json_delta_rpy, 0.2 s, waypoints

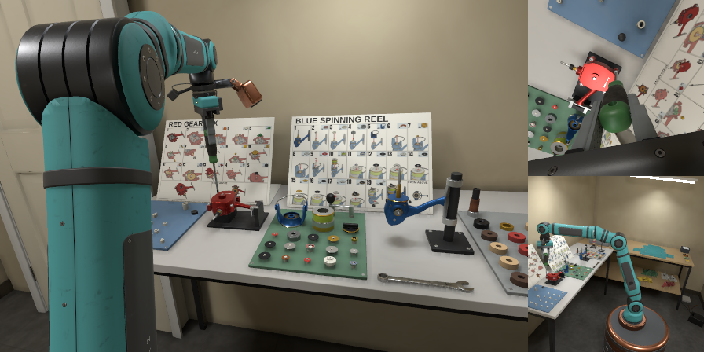R 796 225 238, 1 0 -100, 75 66 0, 31. Base. Camera -18 -216 430, 89 31 -33, 31 -95 -7

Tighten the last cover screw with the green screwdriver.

{"arm": {"position": {"x": 0.1, "y": -0.3, "z": -1.8}, "rotation": {"roll": 0.1, "pitch": 0.5, "yaw": -38.0}, "grip": 0.00}, "base": {"forward": 0.0, "left": -0.3, "turn_left": 0.0}}
